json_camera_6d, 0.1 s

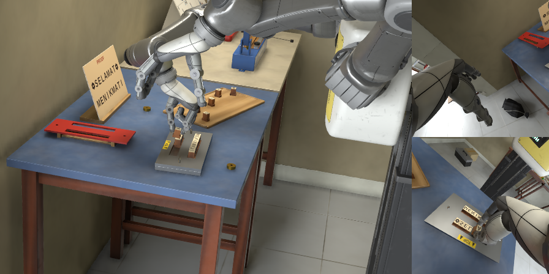R -75 -23 1903, -22 89 41, 97 25 -3, 4, tips 16 36 134, 18 63 135, 7 48 68, -11 47 60. L -65 -85 1397, -8 91 40, 98 16 -16, 104, tips 9 10 133, 25 -112 135, 6 -113 135, -11 -113 131. Base. Camera 815, 9 -91 -40
{"right": {"position": [-0.075, -0.023, 1.903], "rotation": [0.127, -0.391, 0.912, 0.968, 0.250, -0.028], "gripper": 0.004, "thumb": [0.016, 0.036, 0.134], "index": [0.018, 0.063, 0.135], "middle": [0.007, 0.048, 0.068], "ring": [-0.011, 0.047, 0.060]}, "left": {"position": [-0.065, -0.085, 1.397], "rotation": [0.204, -0.374, 0.905, 0.975, 0.158, -0.155], "gripper": 0.104, "thumb": [0.009, 0.010, 0.133], "index": [0.025, -0.112, 0.135], "middle": [0.006, -0.113, 0.135], "ring": [-0.011, -0.113, 0.131]}, "base": [0.000, 0.000, 0.000]}

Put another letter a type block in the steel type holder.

{"right": {"position": [-0.076, -0.021, 1.901], "rotation": [0.130, -0.385, 0.914, 0.966, 0.258, -0.029], "gripper": 0.000, "thumb": [0.018, 0.053, 0.128], "index": [0.020, 0.046, 0.129], "middle": [0.007, 0.048, 0.067], "ring": [-0.011, 0.047, 0.060]}, "left": {"position": [-0.065, -0.086, 1.397], "rotation": [0.205, -0.375, 0.904, 0.975, 0.158, -0.155], "gripper": 0.104, "thumb": [0.009, 0.010, 0.133], "index": [0.025, -0.112, 0.135], "middle": [0.006, -0.113, 0.135], "ring": [-0.011, -0.113, 0.131]}, "base": [0.000, 0.000, 0.000]}
